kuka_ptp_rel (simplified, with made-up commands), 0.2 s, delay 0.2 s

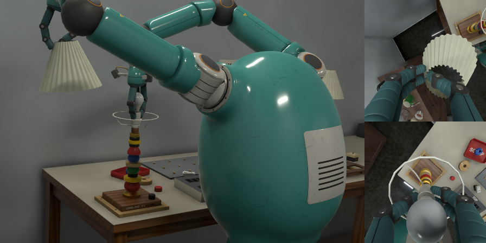R joints 139 15 -103 80 134 -68 135, 368 152 295, 0 0 -100, 55 -84 0, 20, tips 0 -19 145, 12 17 147, -12 18 146. L joints 133 96 -86 97 -74 115 -100, 391 423 502, 13 17 -98, -61 -76 -22, 0, tips 0 8 145, 12 -6 147, -12 -7 147. Torso joints 473. Base. Camera -885 1181 601, 70 -69 -19, -69 -72 7

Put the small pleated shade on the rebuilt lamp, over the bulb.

R: GRIP(29.5)
R: SET_thumb({thumb_x 0.0, thumb_y -3.3, thumb_z 0.2})
R: SET_index({index_x 0.0, index_y 3.6, index_z 0.2})
R: SET_middle({middle_x 0.0, middle_y 3.8, middle_z 0.2})
